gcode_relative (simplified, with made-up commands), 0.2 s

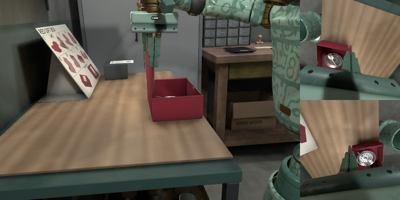R 584 -186 1051, 6 -1 -100, -100 -1 -6, 2. L 581 93 1048, 5 1 -100, 100 2 5, 2. Base. Camera 628 738 1163, -5 -95 -32, -100 7 -4

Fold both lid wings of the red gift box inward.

T1 G91 G1 X-0.6 Y0.0 Z0.1 A0.0 B0.2 C-1.0 S0.0
T2 G91 G1 X-1.2 Y0.0 Z0.2 A0.0 B0.0 C0.5 S0.0
